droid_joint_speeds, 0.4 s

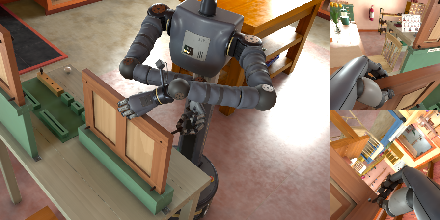R joints 71 -6 -86 95 -7 -79 -21, 561 180 353, 97 -26 -1, 24 93 -26, 8, tips 16 35 124, 23 57 125, 5 59 125, -10 43 55, -22 41 51. L joints 89 32 -84 90 95 -38 50, 599 -40 380, -19 -68 -70, -94 33 -6, 18, tips 17 -31 124, 21 -65 126, 4 -63 124, -13 -62 121, -27 -60 109. Torso joints 835. Base. Camera 1399 510 1194, -69 -33 -65, -51 86 10

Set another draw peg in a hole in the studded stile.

[0.03, 0.03, 0.01, 0.01, 0.11, 0.05, 0.01, 1.00, 0.000, 0.000, 0.000, 0.000, 0.000, 0.000, 0.000, 0.000, 0.000, 0.000, 0.000, 0.000, 0.000, 0.000, 0.000, 0.00, 0.00, 0.00, 0.00, 0.00, 0.00, 0.00, 0.96, 0.000, 0.000, 0.000, 0.000, 0.000, 0.000, 0.000, 0.000, 0.000, 0.000, 0.000, 0.000, 0.000, 0.000, 0.000, 0.002, 0.000, 0.000, 0.000]
